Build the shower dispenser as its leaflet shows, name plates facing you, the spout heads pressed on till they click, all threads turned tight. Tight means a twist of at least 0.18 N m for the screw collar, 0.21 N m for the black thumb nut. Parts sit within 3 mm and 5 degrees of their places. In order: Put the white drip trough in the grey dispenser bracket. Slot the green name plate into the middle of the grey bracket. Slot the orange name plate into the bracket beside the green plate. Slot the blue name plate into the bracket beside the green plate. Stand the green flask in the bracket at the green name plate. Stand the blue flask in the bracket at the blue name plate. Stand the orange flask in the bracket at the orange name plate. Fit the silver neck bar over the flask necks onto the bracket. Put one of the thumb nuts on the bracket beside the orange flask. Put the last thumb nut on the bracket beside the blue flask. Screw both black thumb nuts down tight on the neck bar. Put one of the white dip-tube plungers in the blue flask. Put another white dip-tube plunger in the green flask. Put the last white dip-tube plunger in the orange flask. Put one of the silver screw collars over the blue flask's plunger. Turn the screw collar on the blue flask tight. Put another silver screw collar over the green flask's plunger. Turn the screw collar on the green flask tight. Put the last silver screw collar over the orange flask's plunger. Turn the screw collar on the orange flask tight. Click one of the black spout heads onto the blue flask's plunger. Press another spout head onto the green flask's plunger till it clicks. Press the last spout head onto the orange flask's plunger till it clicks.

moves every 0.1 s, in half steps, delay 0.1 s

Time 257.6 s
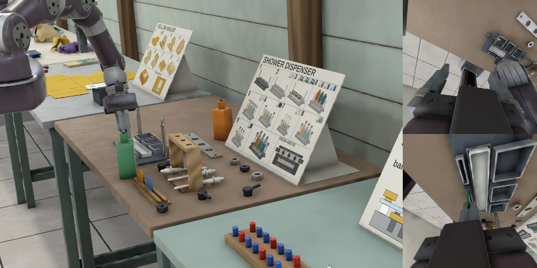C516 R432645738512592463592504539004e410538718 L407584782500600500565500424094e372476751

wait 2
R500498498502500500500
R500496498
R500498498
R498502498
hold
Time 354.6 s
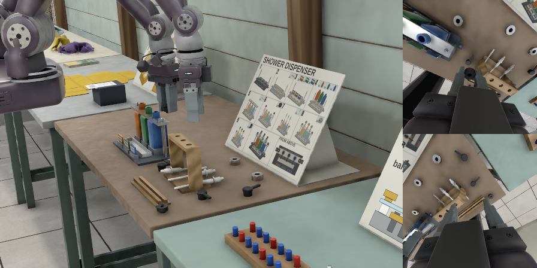C516 R490607642500600501485501401061e447497648 L469616702500600500569500428026e420516721

hold
hold
hold
hold
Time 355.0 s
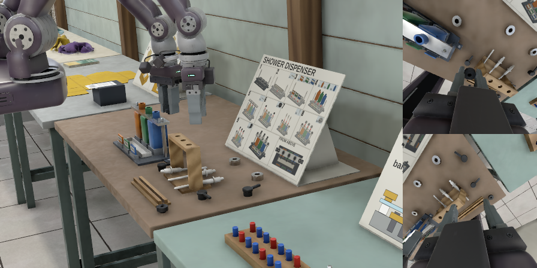C516 R492608642499600501485501401061e447497648 L471617701499600500569500428026e420515721

hold
L500498500
hold
hold
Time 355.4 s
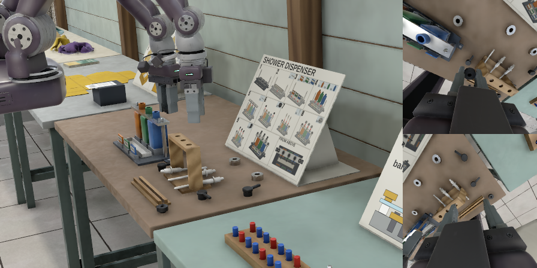C516 R492608642499600501485501401061e447497648 L471616701500600500569500428026e420515721

L488498522500492500500
L480498544500484500500
L471498569500476500500
L461496587500470500500
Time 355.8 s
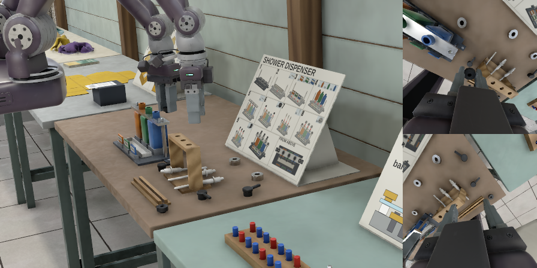C516 R492608642499600501485501401061e447497648 L469616705500600500573500432026e419513723

L456496600500464500500
L454498606502462501500
L454498606502462501500
L454498606502462501500
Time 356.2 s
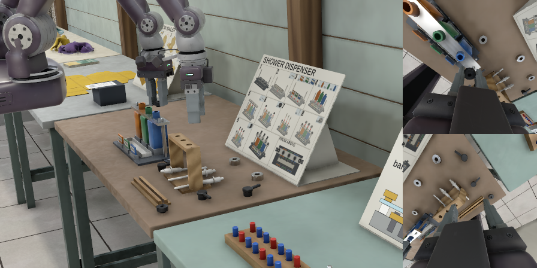C516 R492608642499600501485501401061e447497648 L461616726500600499588499452026e415506734

L454498606501462502500
L456498606501462502500
L456498606502460501500
L454498606504462501500
